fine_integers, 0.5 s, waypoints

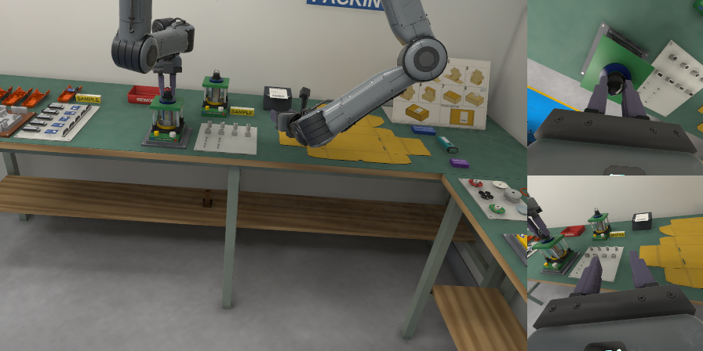R 157 -125 1000, 94 27 -21, 27 -96 0, 48. L 357 264 972, 0 0 -100, 33 -94 0, 27. Base. Camera -1055 -10 1501, 86 -5 -51, -1 -100 9
15724,-12499,99996,-22959,-3176,-18566,4816,35717,26445,97150,-30932,-5307,-19,2680,0,0,0

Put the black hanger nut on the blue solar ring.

15737,-12498,99997,-22958,-3176,-18568,4816,35819,26471,97147,-31078,4467,-1,0,-2,0,0
